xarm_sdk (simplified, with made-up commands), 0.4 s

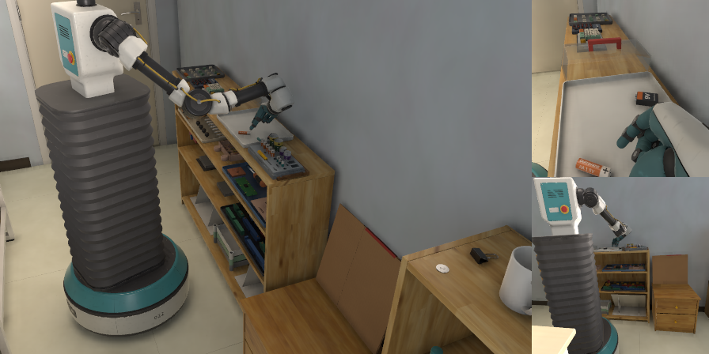R 466 -348 924, -38 42 -82, 74 68 0, 26, tips 15 18 124, 15 75 126, 6 44 75, -10 40 66, -22 39 60. Base. Camera -681 -1734 1723, 57 65 -50, 76 -65 3
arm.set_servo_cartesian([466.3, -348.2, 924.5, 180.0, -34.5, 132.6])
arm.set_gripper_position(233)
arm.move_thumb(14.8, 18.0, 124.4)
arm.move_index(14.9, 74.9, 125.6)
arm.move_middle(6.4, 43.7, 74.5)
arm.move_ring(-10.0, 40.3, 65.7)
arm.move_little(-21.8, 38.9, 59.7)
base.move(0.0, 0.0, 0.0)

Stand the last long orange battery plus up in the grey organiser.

arm.set_servo_cartesian([464.3, -346.1, 921.5, 180.0, -34.4, 132.5])
arm.set_gripper_position(112)
arm.move_thumb(14.9, 25.3, 124.4)
arm.move_index(15.0, 66.1, 125.6)
arm.move_middle(6.4, 43.7, 74.6)
arm.move_ring(-10.1, 40.3, 65.8)
arm.move_little(-21.5, 38.9, 59.8)
